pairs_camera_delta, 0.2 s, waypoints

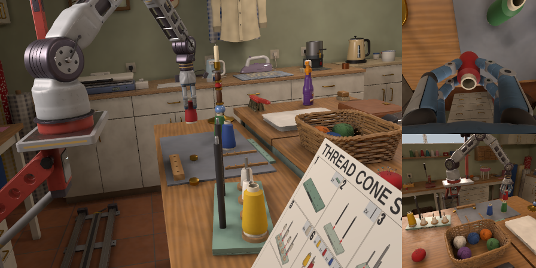R -47 -125 1609, 9 96 28, 8 27 -96, 22, tips 19 -19 147, 18 19 147, -18 20 146, -18 -21 146. Base. Camera 458, -8 -96 -27

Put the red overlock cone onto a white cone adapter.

position x=+12 y=-30 z=-38 rotation rx=-0.1 ry=+0.0 rz=+0.1 grip=-15 thumb thumb_x=+0 thumb_y=+12 thumb_z=-5 index index_x=+0 index_y=-19 index_z=-7 middle middle_x=+0 middle_y=-15 middle_z=-6 ring ring_x=+0 ring_y=+17 ring_z=-6 | base forward=+0 left=+0 turn_left=+0.0
